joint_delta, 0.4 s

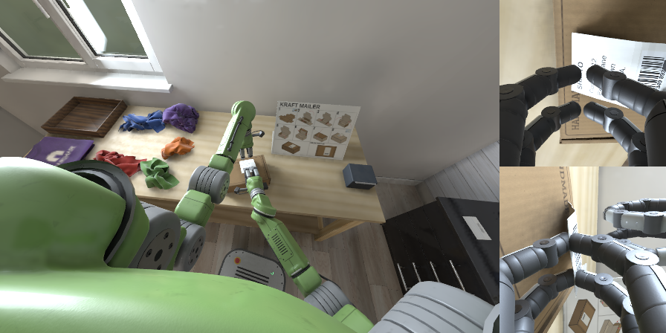R joints -47 -26 40 74 -37 -28 58, 495 146 931, 82 47 -33, 32 10 94, 0, tips 18 -14 144, 18 -5 141, -18 -2 141, -18 -12 143. L joints 0 8 61 32 49 -130 76, 570 190 944, -5 -2 -100, -87 -48 5, 3, tips 18 10 145, 18 -9 144, -18 -9 144, -18 9 144. Torso joints 782. Base. Head 17 57. Camera 100 21 1615, 51 16 -84, 30 -95 0

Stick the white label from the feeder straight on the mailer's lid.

R507485563455642440399500t500522489i500470474m500467471r500534479 L499511464496483533478507t500503501i500496502m500495502r500505502 B500500500
